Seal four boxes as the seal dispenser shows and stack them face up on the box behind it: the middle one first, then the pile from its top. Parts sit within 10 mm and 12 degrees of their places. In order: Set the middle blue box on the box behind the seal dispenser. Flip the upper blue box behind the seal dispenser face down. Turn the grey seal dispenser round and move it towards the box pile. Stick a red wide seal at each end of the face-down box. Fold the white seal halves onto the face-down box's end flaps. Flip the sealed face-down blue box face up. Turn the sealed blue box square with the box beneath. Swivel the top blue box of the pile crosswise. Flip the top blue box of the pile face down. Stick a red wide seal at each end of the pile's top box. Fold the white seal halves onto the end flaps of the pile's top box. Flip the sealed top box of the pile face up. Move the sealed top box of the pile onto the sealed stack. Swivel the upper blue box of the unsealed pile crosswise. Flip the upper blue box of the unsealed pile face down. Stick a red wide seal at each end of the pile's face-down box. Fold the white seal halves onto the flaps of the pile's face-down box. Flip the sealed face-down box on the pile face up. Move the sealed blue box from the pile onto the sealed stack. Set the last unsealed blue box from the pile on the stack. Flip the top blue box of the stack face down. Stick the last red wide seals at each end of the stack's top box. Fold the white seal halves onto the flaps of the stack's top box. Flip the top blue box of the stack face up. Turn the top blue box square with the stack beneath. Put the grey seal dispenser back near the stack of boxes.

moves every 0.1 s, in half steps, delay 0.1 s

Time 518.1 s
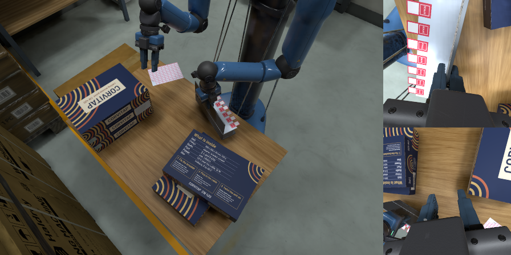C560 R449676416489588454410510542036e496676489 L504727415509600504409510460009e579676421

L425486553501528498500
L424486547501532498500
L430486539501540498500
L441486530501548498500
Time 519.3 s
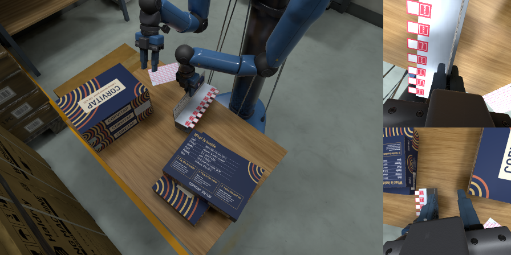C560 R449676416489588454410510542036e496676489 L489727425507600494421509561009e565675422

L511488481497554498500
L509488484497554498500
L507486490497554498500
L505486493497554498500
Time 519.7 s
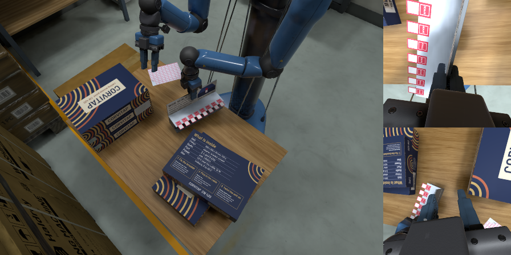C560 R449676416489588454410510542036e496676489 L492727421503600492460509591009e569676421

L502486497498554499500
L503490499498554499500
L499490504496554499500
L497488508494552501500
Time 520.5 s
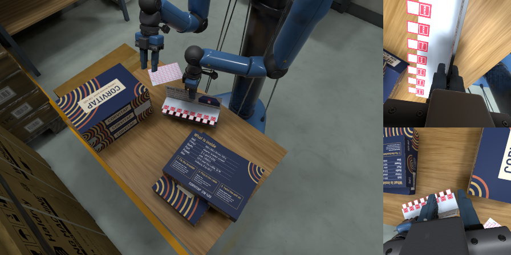C560 R449676416489588454410510542036e496676489 L491727423497600491538509592009e573676421

L499492509496554502500
L501492503496554502500
L501494498496550502500
L504498498496544502500
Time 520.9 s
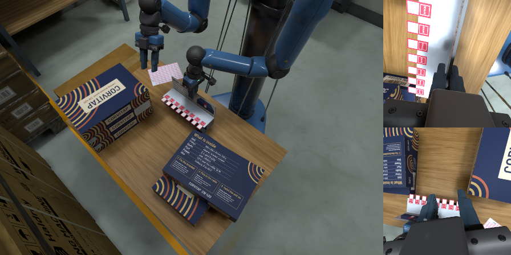C560 R449676416489588454410510542036e496676489 L491728424492600494576510564009e575676421

L504502498496530502500
L504506498498514503500
L503504499498504503500
L502496501
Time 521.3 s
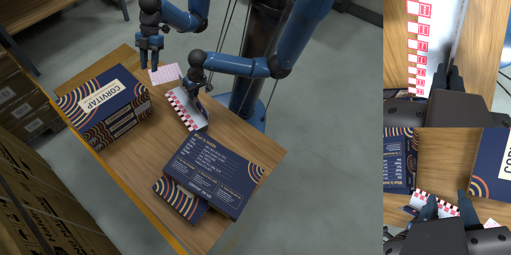C560 R449676416489588454410510542036e496676489 L491732424492600495585510552009e576676421

L499490502
L499488502498502503500
hold
hold
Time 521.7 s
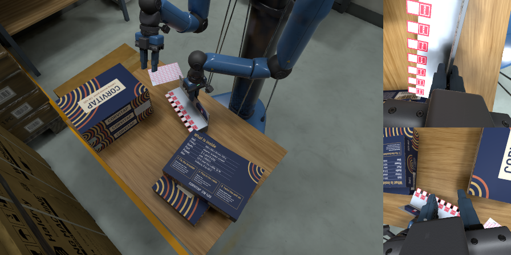C560 R449676416489588454410510542036e496676489 L491732424492600495586510551009e576676421

L500488500499500504500
hold
R503498502
R503496502
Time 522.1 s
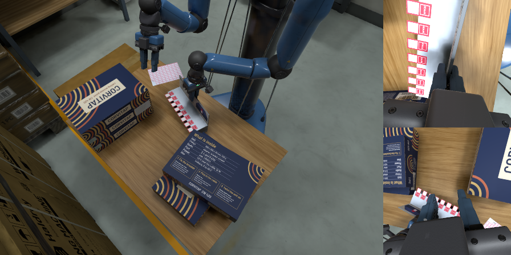C560 R449676416489588454410510542036e496676489 L491732424492600495586510551009e576676421

hold
hold
hold
L500500500499502502527
hold
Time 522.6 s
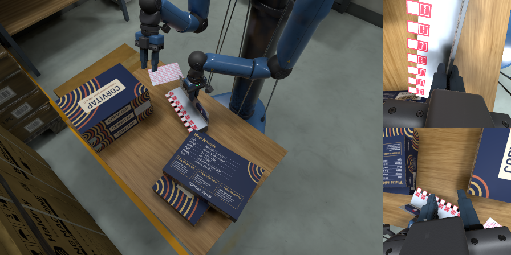C560 R450676416489588454410510542036e496676489 L491732424492600495586510551009e576676421

L502498501
hold
hold
L503502499500500500500
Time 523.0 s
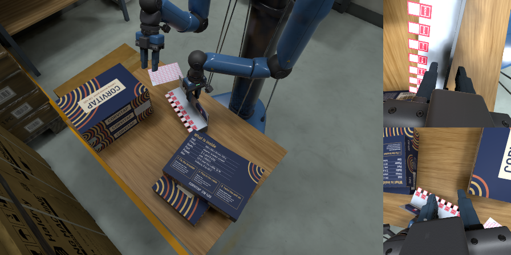C560 R450676417489588454410510542036e496676489 L491732424491599495586510550036e576676421

L503496499
L503484499
R500500500500498500500 L500466500
R500502500 L498446499
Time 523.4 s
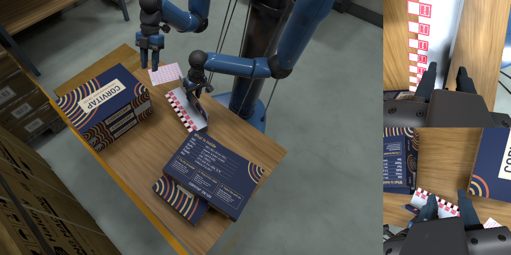C560 R450676416489588454410510542036e496676489 L491730424491599495586510550036e576676421

R504516498504492498500 L494440488502500497500
R509536494511484495500 L487448474503500492500
R514562490517472492500 L478464458506500487500
R521586488521462490500 L472486442508498481500
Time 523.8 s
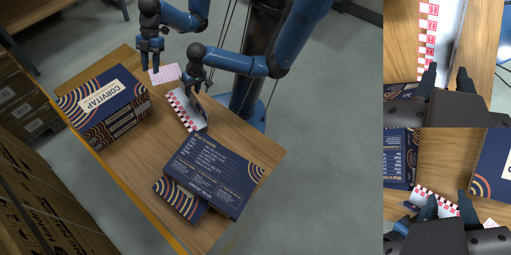C560 R451681416495591459406510533036e495676488 L489718420494600497586506550036e569676421

R523598487522456489500 L472504435509498480500
R526600491523454487500 L478518436509500480500
R531598494525452485500 L486532442509500480500
R536596498523452484500 L497542447512500479500
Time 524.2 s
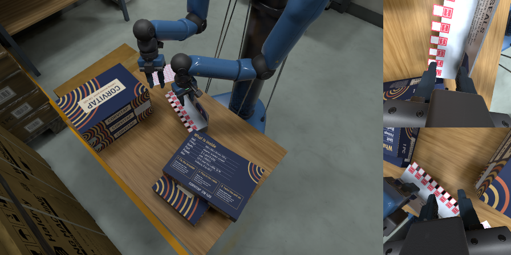C560 R457706413518596481402518498036e493675485 L484721404512599505585487551036e555673416

R535594502522452486500 L505550450512500479500
R537594506522452486500 L508554452511500481500
R538590509520454485500 L510552454512500482500
R535586512519458486500 L512548455512500482500
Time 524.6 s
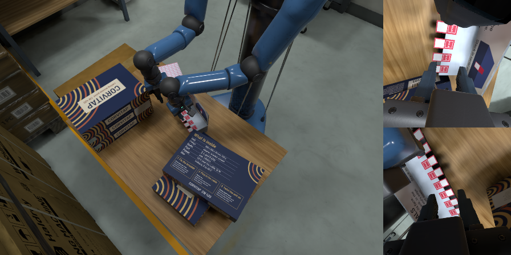C560 R465725414531595503409530471036e490674478 L485732395526596514582471549036e545669409

R530572513515464489500 L512538465510500485500
R520548509510476492500 L509524477506500492500
R513524506505488496500 L505512486503500495500
R505508503
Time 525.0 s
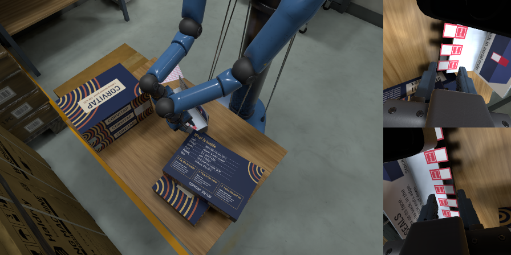C560 R470739416535591521421541454036e489672473 L487739388535591521579459546036e538665404

hold
R500498500499500502500
hold
hold
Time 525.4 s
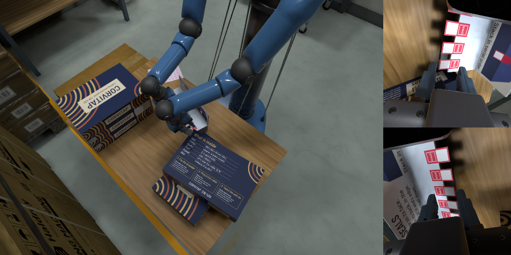C560 R471739416535591521421540454036e489672473 L487739388535591521579459546036e538665404

hold
R500500500
R498502499
hold
hold
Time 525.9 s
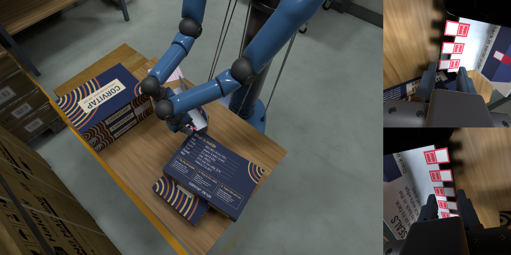C560 R470739416535591521421540454036e489672472 L487739388535591521579459546036e538665404

hold
R505512503503500495500 L506512502502500497500
R510524507505500489500 L511526505506500492500
R513526506506500487500 L513530506508500488500
R511524505508500488500 L508524506507500490500
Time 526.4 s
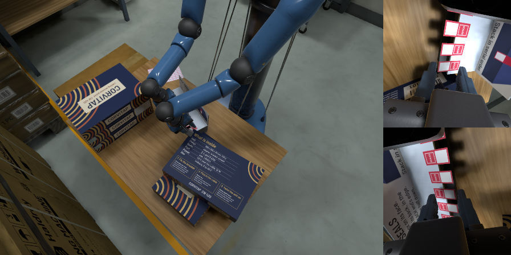C560 R472743417540589523423546455036e487671470 L489743389539589523577454545036e534662402

R507516505 L505516503505500493500
R505504503 L505504503
R510488507 L508488506
R512476508 L513476506
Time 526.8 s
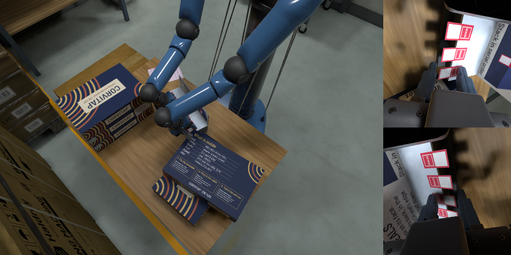C560 R474745418543587526425550456036e487671469 L490745390543586526575450544036e533661402

R503486502 L504486501
R495502497 L495504497
R492508494
hold
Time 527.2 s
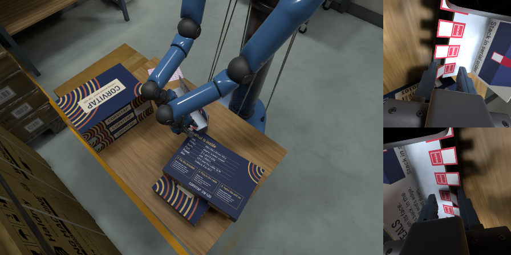C560 R473744418543587526425550456036e487671469 L490744389543587526575450544036e533661402

L500500500
hold
hold
hold
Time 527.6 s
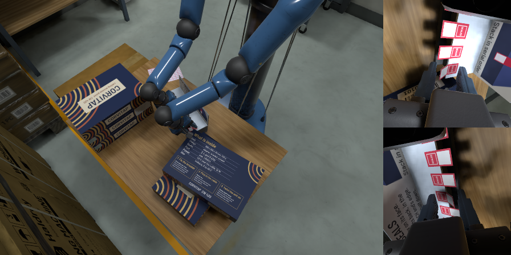C560 R473744418543587526425550456036e487671469 L490744389543587526575450544036e533661402

R500500500498500499464 L500500500500500500464
hold
hold
hold
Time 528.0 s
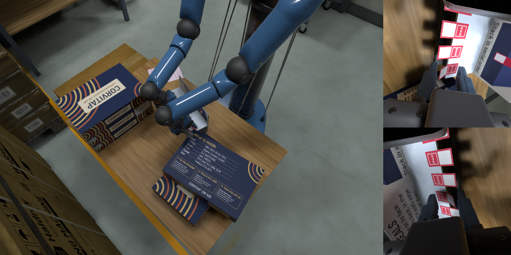C560 R473744418543587525426550456021e487671470 L490744389543587526575450544020e533661402

hold
hold
R500496500 L498496499
R498490499 L498488499500498500500
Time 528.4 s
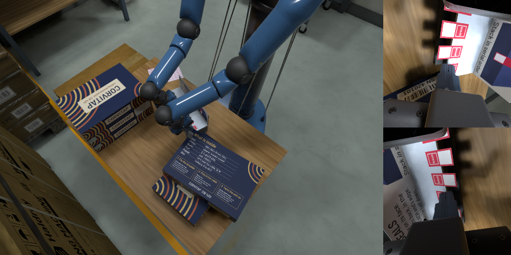C560 R473744418543587525426550456000e487671470 L490744389543587526575450544000e533661402

R497478493502504501500 L486472495498492503500
R495466482502510504500 L471456490497482505500
R491458467500516507500 L457440478495470507500
R489458456500522510500 L446428465494460508500
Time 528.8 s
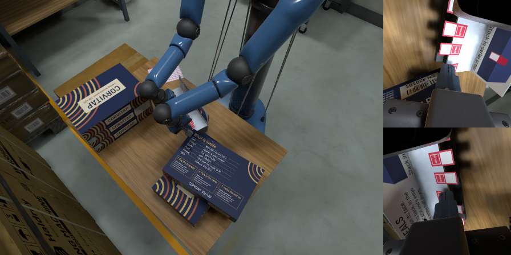C560 R472738415543587523422549460000e486671469 L486736388538588528571453552000e534661401

R491462450502526511500 L454430451492454509500
R493468444502528511500 L468436437492452509500
R495472441500530510500 L492450427493452507500
R499478441500530510500 L516464416491450506500
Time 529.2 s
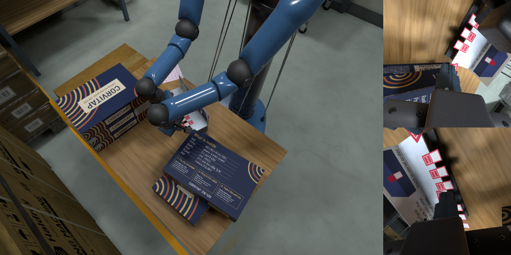C560 R470730403539591516412542477000e485669463 L477722375521592533551461576000e535660394

R503480443500528510500 L537478411491450503500
R501482445500528510500 L550486410492452502500
R502484448500528510500 L560494413493454500500
R504486449499526509500 L568498416494454498500
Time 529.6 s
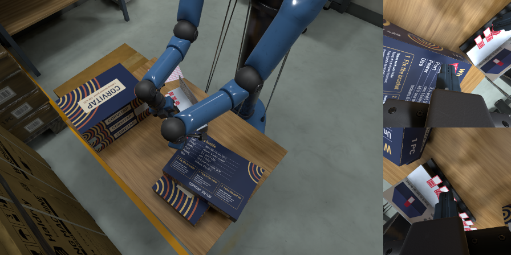C560 R470726391535593508406535498000e484666457 L486717356506595532520467592000e544663389

R504486452497524508500 L574500420496456499500
R503486453498526506500 L578502425496456499500
R505486455498526506500 L583500429495454497500
R506486456498524506500 L586500431495454497500
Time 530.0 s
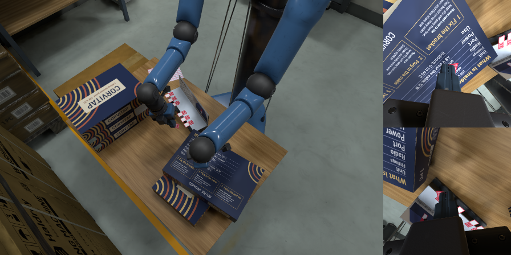C560 R471723380530595501406530517000e484664453 L502717338496596529487471595000e554665385

R508488457498524506500 L588500436495454497500
R509490455498526506500 L591500439497452498500
R510492454498526506500 L593502443496450499500
R509496455497526505500 L593508445494450498500
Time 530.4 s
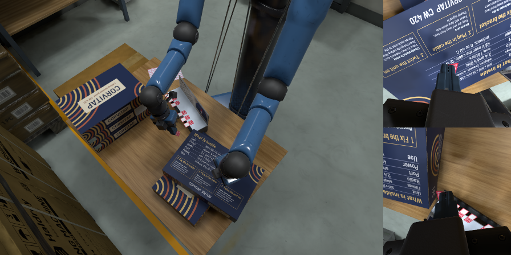C560 R473721370525597495410526534000e485661448 L522717324487596524453473584000e564667383

R511498456498526503500 L592510447495452497500
R514502459498524503500 L591514453497454498500
R512504465498520503500 L574514463497460498500
R509504477499514502500 L551512475497472498500
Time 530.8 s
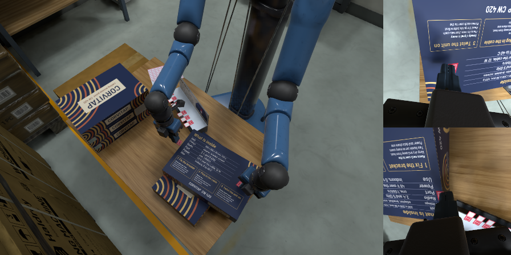C560 R476721360520597489418523551000e486658443 L544720312481597514423477560000e571667382

R504500488 L529506486498484499500
R501500496499502502500
R500500500 L500498500498500499500
hold
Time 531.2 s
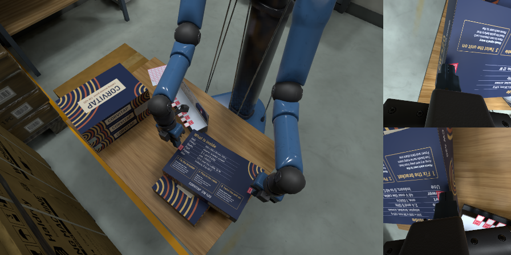C560 R476721358519597488419523554000e487657442 L548721310481597512419477554000e573667382

hold
R502508501 L500510500
R503518499 L500520500
R501522498 L500522500
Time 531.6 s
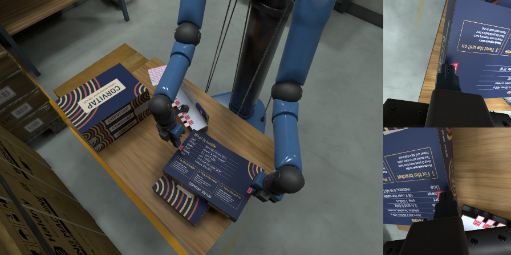C560 R476723358519597488419523554000e487657442 L547723310481597512419478555000e573668382

R500522500 L500522500
R499518502 L500518500
R500512500 L502510501
L502504501
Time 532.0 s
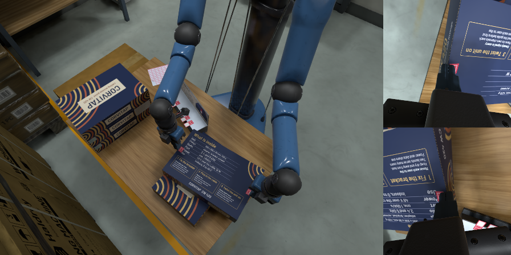C560 R476727358519597488419523554000e486656441 L547727310481597512419478555000e573668382

hold
hold
hold
R500500500500500500516 L500500500500500500516
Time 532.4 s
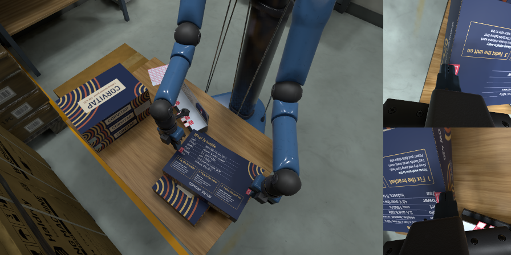C560 R477727358519597487419523554000e486656441 L548728310481598512419478555000e573668382

hold
L500498500
hold
hold
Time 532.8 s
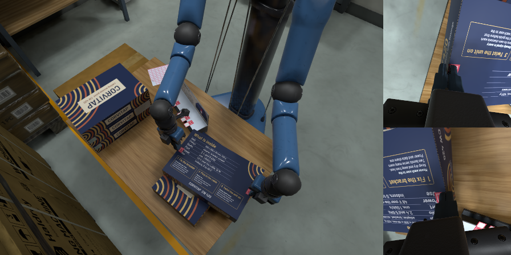C560 R477728358519597487419523554000e486656441 L548728310481597512419478555016e573668382

hold
hold
hold
hold
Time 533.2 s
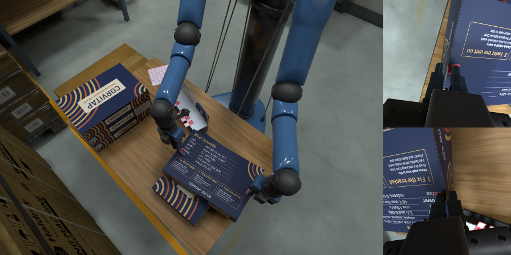C560 R477728358519597487419523554016e486656441 L548728310481597512419478555016e573668382

hold
R502504501 L499504502
R502512501 L496512502
R503514499 L496514502501500498500
R501506498
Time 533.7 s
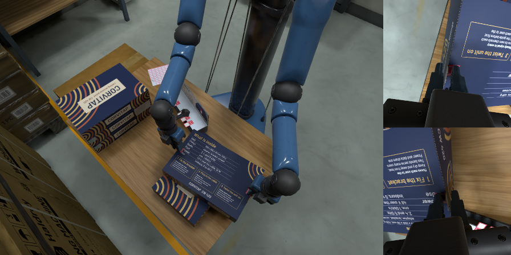C560 R477729358519597488419523554016e486656440 L547729311481598512419478555016e572667382

R497500501498500496500 L501500498502500504500
R493494503494500491500 L506492495508500510500
R483492510489500485500 L517490490513500516500
R473496518484500477500 L527496482514500522500
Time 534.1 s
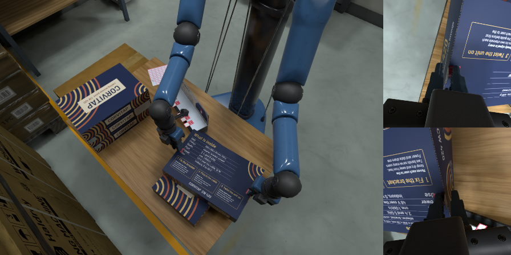C560 R476728358524596484420529553016e485658443 L548728310477596516420472554016e574666378

R476514517484500474500 L525512485516500526500
R490536508482500473500 L510534492518500527500
R504540498486500478500 L496540502514500522500
R511522491490502486500 L487522508510500514500
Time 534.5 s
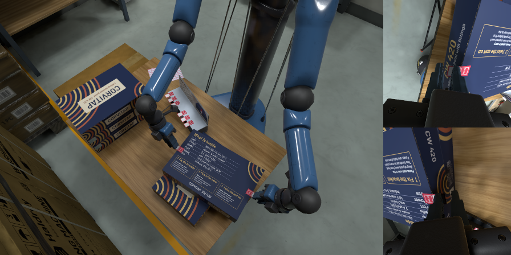C560 R472733361542587473428550548016e479658446 L552733307459587527428451549016e578659367

R511506491495500494500 L489506509504500508500
hold
R498496503 L503498499
R488494511 L513496492
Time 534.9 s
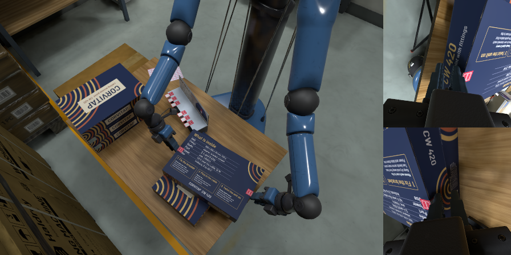C560 R474735359545584470430554546016e478657445 L550735308455584530431446547015e578658366

R484494513494500501500 L518494488498500503500
R490496508484500501500 L512494494494500508500
R498496503476498503500 L504494501491502513500
R499496502471496507500 L502494501489502516500
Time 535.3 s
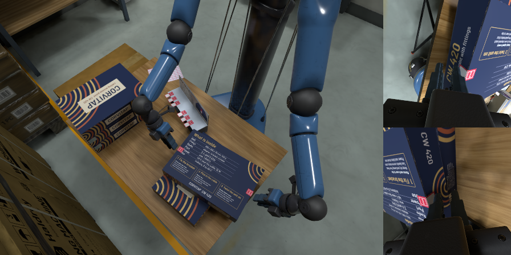C560 R471734361545582464429557542016e480662452 L553734307451583528433444549016e581658366

R499496502467496509500 L503494499488502521500
R499494502465498508500 L503496499488502521500
R498494503467498506500 L503494499486502520500
R498494503467496506500 L503494499486502520500
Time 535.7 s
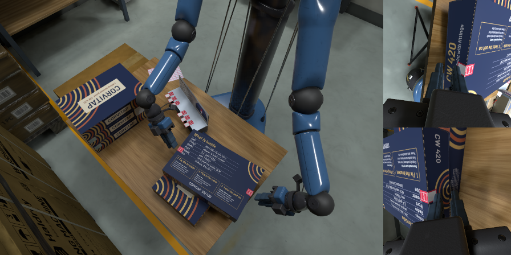C560 R471733362541573445425561525016e483668462 L553733307440577521443440555016e584660369

R499494502469496506500 L503494499489500519500
R499494502472498505500 L501494498491500516500
R499496502481498504500 L500496500492500512500
R499500502492500502500 L500498500
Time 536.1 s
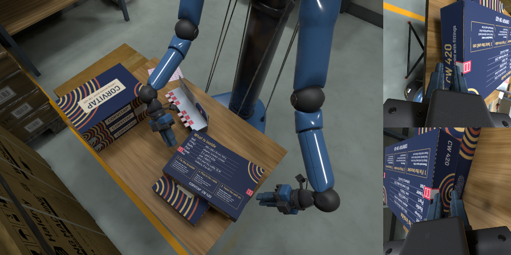C560 R471732362540561432422562510016e485670468 L554732306430570516451437561016e586661371

R500500500
hold
hold
R505508496500500500484 L494510505500502500484
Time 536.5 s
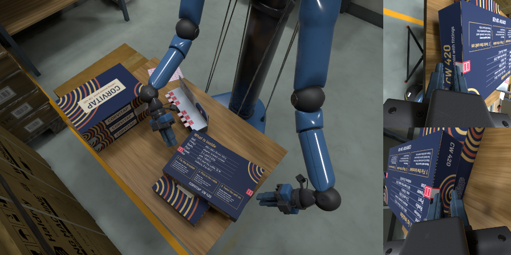C560 R470732362540560430422562508016e486671468 L554732306429569515452437561016e586661371

R510518492 L489520509503502499500
R518526488 L482526512
R523528484 L478528514
R522520486 L477520516
